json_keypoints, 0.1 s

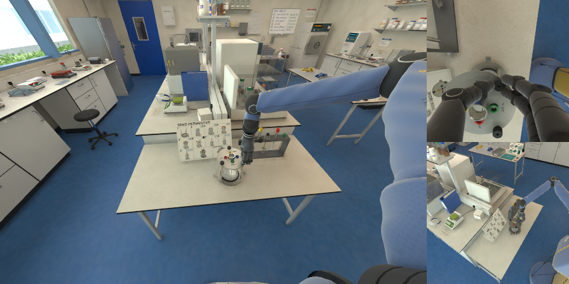R 705 -269 1003, 0 0 -100, -100 6 0, 12, tips 0 -18 176, 15 16 177, -15 16 177. Base. Camera 142 -17 1640, 76 -9 -65, -12 -99 0
{"arm": {"points": [705.8, -268.6, 1122.7, 721.2, -269.8, 1002.7, 689.6, -268.1, 1002.8], "thumb": [0.0, -18.1, 176.0], "index": [15.2, 15.8, 177.3], "middle": [-15.2, 16.3, 177.0]}, "base": [0.0, 0.0, 0.000]}

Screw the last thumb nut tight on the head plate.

{"arm": {"points": [704.9, -269.0, 1123.1, 713.6, -273.7, 1003.1, 696.0, -264.2, 1003.1], "thumb": [0.0, -5.9, 170.9], "index": [15.2, 6.9, 174.3], "middle": [-15.2, 7.5, 174.1]}}
